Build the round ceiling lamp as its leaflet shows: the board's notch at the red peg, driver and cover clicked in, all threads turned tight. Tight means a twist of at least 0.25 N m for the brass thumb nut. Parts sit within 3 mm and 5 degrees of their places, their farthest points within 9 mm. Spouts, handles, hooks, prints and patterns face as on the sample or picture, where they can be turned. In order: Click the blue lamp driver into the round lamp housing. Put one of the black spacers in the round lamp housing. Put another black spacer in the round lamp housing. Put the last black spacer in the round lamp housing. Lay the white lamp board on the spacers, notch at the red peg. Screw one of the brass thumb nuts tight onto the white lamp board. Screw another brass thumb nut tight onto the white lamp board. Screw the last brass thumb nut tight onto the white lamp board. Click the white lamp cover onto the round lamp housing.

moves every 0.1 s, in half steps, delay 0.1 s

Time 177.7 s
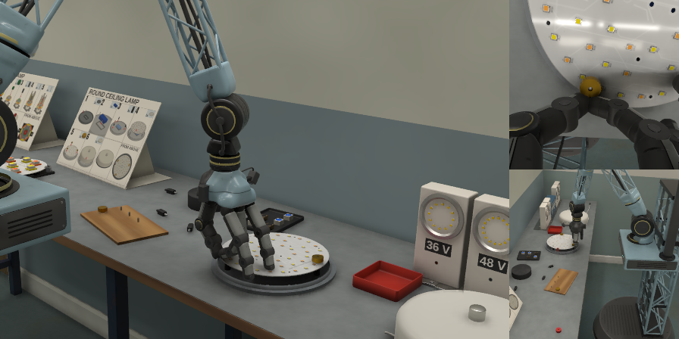C516 R488629557499600500575501434000t500484673i530595676m500501671r470595676e438456559

R498496500t500499500i500519490m500507502r500517491
R498494500t500488503i500523486m500523506r500522487
R500490500t500487503i500521485m500524506
R500486498r500513490
R500482500
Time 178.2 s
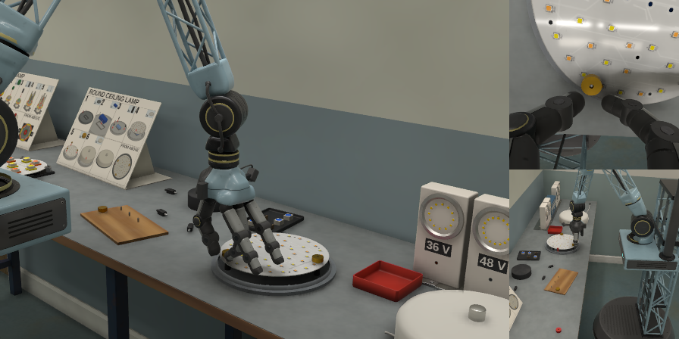C516 R487628557500600500575500434024t500475675i530621660m500522677r470618663e436455558

R499470502r500505495
R494458508500498500500r500503497
R477460524500490500500
R460472545498476500500r500505496
R445488561498454500500
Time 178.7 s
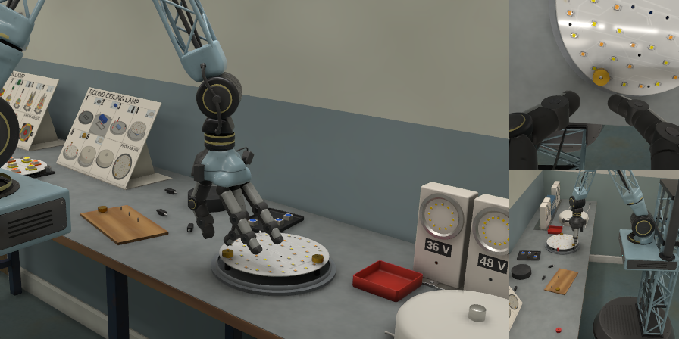C516 R484619560500600500578500438031t500472676i530624657m500526678r470621660e428450556

R438496567500434500500r500503497
R438500567500422500500
R439500569500416500500
R437500569500412500500
R437500569500412502500
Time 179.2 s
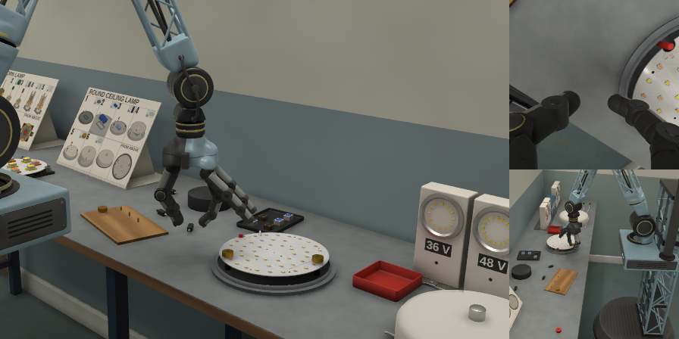C516 R468618578501600499600499500032t500472676i530624657m500526678r470625657e418447557

R437500569500414502500
R439500569500414502500
R438500567502414501500
R437500569502414501500
R439500569500416500500e485504516
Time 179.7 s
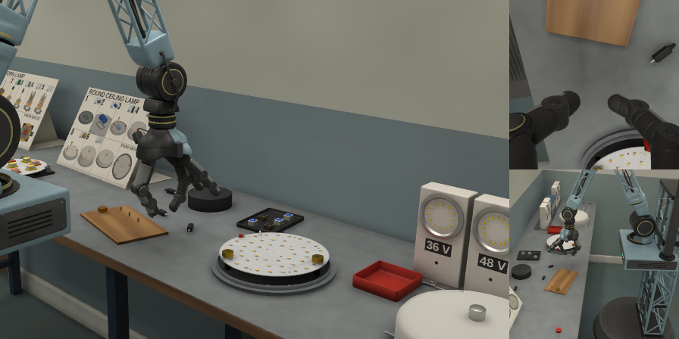C516 R451618597500600500568500573032t500472676i530624657m500526678r470625656e414446558

R439502569500416500500e488506519
R440504566500414502500e497508519
R444506564500414502500
R444508564500414502500
R443512562500414502500
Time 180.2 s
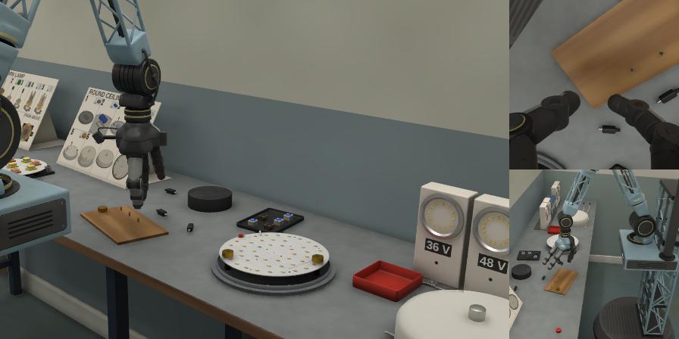C516 R435619615500600499493501600032t500472676i530624657m500526678r470625656e411448564

R447514559502414501500
R448516556502414501500
R449516558502416500500
R450518556500416500500
R452520553500414500500
